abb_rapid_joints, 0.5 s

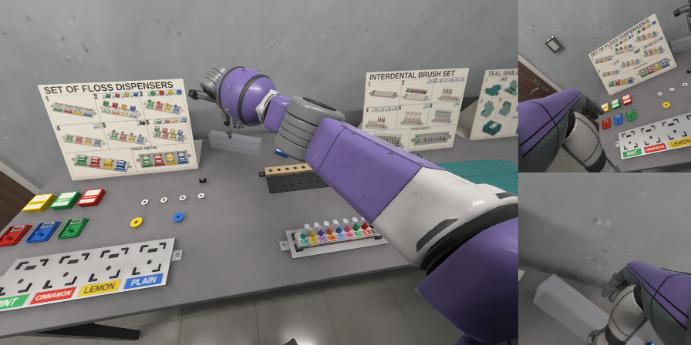R joints 113 11 -68 35 36 -76 62, 758 -197 95, -1 1 -100, 79 -62 -1, 56, tips 15 11 125, 21 83 126, 4 83 125, -13 83 121. L joints 122 93 -46 125 96 -95 33, 379 359 322, 0 0 -100, -100 0 0, 96, tips 15 12 123, 21 -106 124, 4 -106 125, -13 -107 122. Torso joints 339. Base. Head -25 45. Camera 185 -35 442, 64 -31 -70, -43 -90 0
T_ROB_R: MoveAbsJ [113.1,11.1,-67.6,35.2,36.0,-76.0,62.5], vmax, fine, tool0;
T_ROB_R: g_MoveTo 56.4;
T_ROB_R: Set_thumb [14.9,11.2,124.6];
T_ROB_R: Set_index [20.8,82.6,125.6];
T_ROB_R: Set_middle [3.9,82.6,125.3];
T_ROB_R: Set_ring [-12.6,83.0,121.5];
T_ROB_L: MoveAbsJ [122.2,93.1,-45.8,125.2,95.5,-94.5,33.0], vmax, fine, tool0;
T_ROB_L: g_MoveTo 96.0;
T_ROB_L: Set_thumb [15.1,12.0,123.1];
T_ROB_L: Set_index [21.1,-105.7,124.2];
T_ROB_L: Set_middle [4.0,-106.2,125.3];
T_ROB_L: Set_ring [-12.5,-106.9,121.5];
Set_torso [338.7];
Set_base [0.0,0.0,0.0];
Set_head [-25.5,44.6];

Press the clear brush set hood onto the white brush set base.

T_ROB_R: MoveAbsJ [112.7,10.8,-67.8,34.5,35.5,-74.8,62.9], vmax, fine, tool0;
T_ROB_R: g_MoveTo 56.6;
T_ROB_R: Set_thumb [15.0,10.9,124.6];
T_ROB_R: Set_index [20.8,82.4,125.6];
T_ROB_R: Set_middle [4.2,83.0,125.3];
T_ROB_R: Set_ring [-12.6,82.8,121.5];
T_ROB_L: MoveAbsJ [122.2,93.2,-45.9,125.2,95.6,-94.5,33.0], vmax, fine, tool0;
Set_base [-0.2,0.0,0.0];
Set_head [-25.4,44.5];
